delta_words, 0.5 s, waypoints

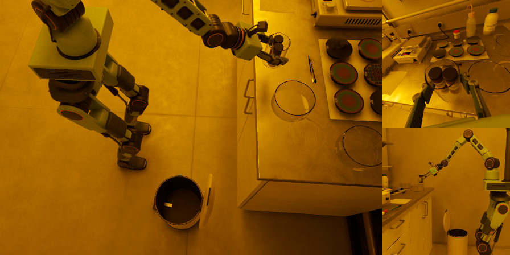R 267 741 600, 81 56 19, 23 0 -97, 68. Camera 1772, -2 91 40, 100 3 0

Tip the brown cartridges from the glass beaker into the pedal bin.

R left 81 up 8 near 82 cw 7 close 19
